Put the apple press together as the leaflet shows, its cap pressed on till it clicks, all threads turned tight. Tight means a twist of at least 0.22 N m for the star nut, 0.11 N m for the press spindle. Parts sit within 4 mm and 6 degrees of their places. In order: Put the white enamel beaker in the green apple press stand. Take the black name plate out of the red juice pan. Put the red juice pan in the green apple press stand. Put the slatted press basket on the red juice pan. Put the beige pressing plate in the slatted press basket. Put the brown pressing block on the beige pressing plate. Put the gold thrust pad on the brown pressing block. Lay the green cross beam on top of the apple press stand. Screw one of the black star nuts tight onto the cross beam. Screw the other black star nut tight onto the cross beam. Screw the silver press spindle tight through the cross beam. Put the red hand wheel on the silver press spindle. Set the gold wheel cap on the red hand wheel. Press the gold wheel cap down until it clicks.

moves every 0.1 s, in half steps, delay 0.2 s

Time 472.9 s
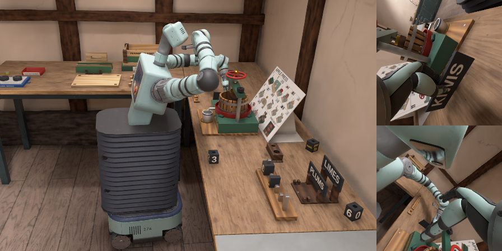C527 R514632696501595532502468595081t512490603i517588605m503590606e523623592 L564706755528596502497499600001t513468605i518454605m503454606e497675822

L497510498502502494500
L496506499501500496500
L497504500
L498504499t500485495i499510496
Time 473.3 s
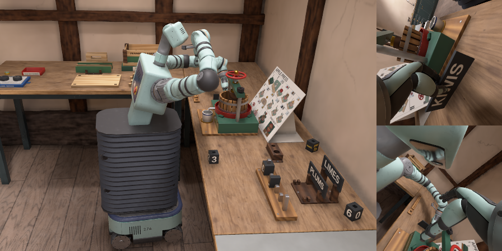C527 R514632696501595532502468595081t512490603i517588605m503590606e523623592 L564709754533595503498498600001t513468605i518454605m503454606e496677822

L498504499
L497504500
L497504500
hold
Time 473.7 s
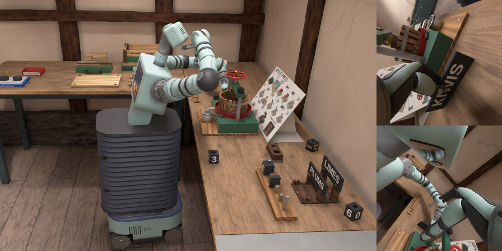C527 R514632696501595532502468595081t512490603i517588605m503590606e523623592 L564710754533594503498497600001t513468605i517454605m503454606e496678822

hold
hold
hold
L498500499
L498502499
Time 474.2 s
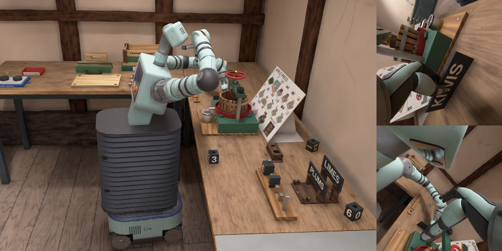C527 R514632696501595532502468595081t512490603i517588605m503590606e523623592 L564711754533594503498497600001t512467605i517454605m503454606e496678822

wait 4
L498498499
hold
hold
L499498502
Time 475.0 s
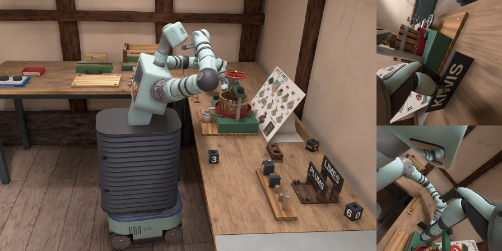C527 R514632696501595532502468595081t512490603i517588605m503590606e523623592 L564711754533594503498497600001t512468605i517454605m503454605e496678822

L498496499
hold
L498498499
hold
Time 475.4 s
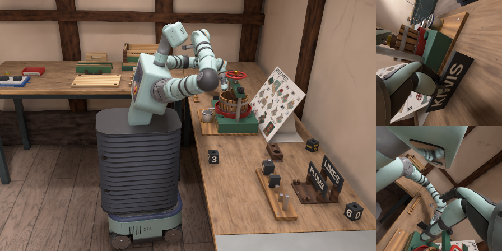C527 R514632696501595532502468595081t512490603i517588605m503590606e523623592 L564711754533594503498497600001t512468605i517454605m503454606e496678822

Lt501490496i500507497m500503498
Lt500497499i500502499m500501499
Lt500501500i500499500m500499500
Lt500501500i500499500m500499500
Lt500502500i500498500m500498500
Lt500502500i500498500m500497500
Lt500506500i500494500m500494500
Lt500510500i500489500m500490500
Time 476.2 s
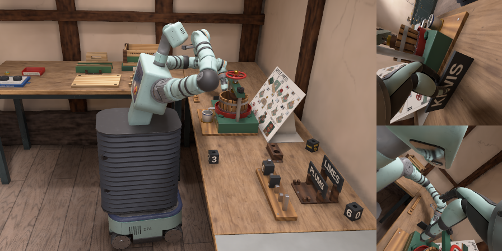C527 R514632696501595532502468595081t512490603i517588605m503590606e523623592 L564711754533594503498497600007t512470605i517451605m503452605e496678822

Lt500513499i500487500m500487500
Lt500509499i501492500
Li501496500
hold
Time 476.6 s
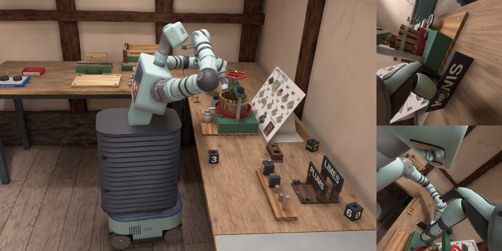C527 R514632696501595532502468595081t512490603i517588605m503590606e523623592 L564711754533594503498497600028t512481605i517440605m503440605e496678822

hold
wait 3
L499478502t501500500
L499456502
L499434502
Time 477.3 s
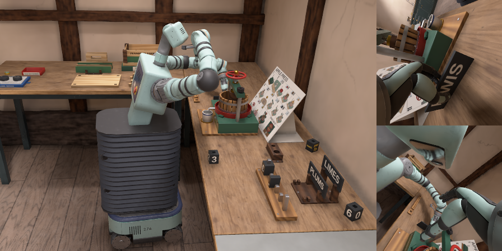C527 R514632696501595532502468595081t512490603i517588605m503590606e523623592 L564710754533594503498497600034t512483604i518438605m503437605e496677822

L498418506
L496414519497496500500
L492418534497494500500
L490432550497492500500
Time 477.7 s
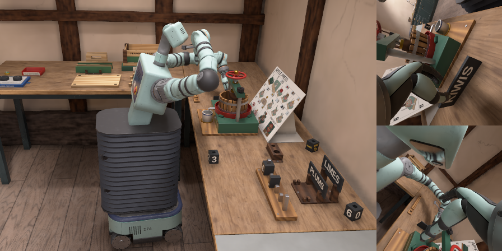C527 R514632696501595532502468595081t512490603i517588605m503590606e523623592 L564698755533594503498497600034t513483604i518438605m503437605e497671822

L490442564494488501500
L487456575492486501500
L486464579492486501500
L486468582493484500500
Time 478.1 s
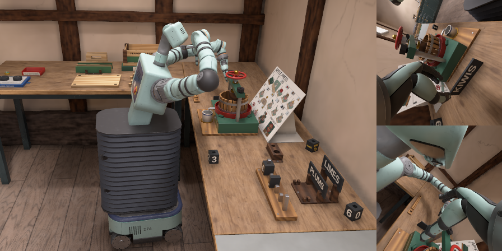C527 R514632696501595532502468595081t512490603i517588605m503590606e523623592 L562682765533595502491501600034t513483604i518438605m503437605e491662827

L487470578494486501500
L487474565494488501500
L491480548496490499500
L494488525
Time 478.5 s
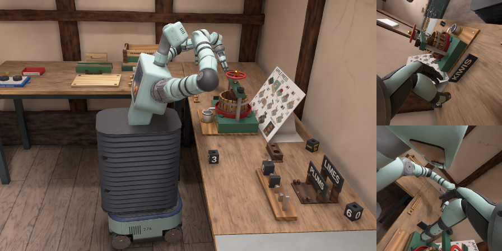C527 R514632696501595532502468595081t512490603i517588605m503590606e523623592 L559676783532595500480507598034t513483604i518438605m503437605e479657831

hold
hold
hold
hold
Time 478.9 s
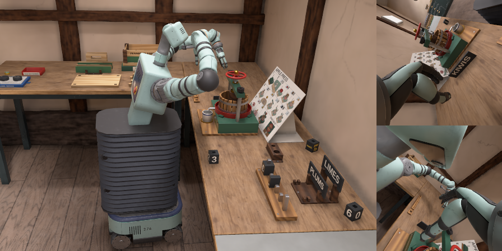C527 R514632696501595532502468595081t512490603i517588605m503590606e523623592 L558673790532595499476509597034t513483604i518438605m503437605e475656833

hold
hold
hold
hold
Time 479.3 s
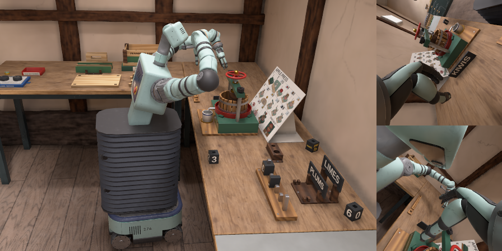C527 R514632696501595532502468595081t512490603i517588605m503590606e523623592 L558673790532595499476509597034t513483604i518438605m503437605e475656833

hold
hold
hold
hold
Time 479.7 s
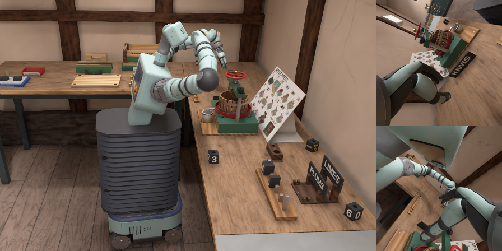C527 R514632696501595532502468595081t512490603i517588605m503590606e523623592 L558673790532595499476509597034t513483604i518438605m503437605e475656833

done
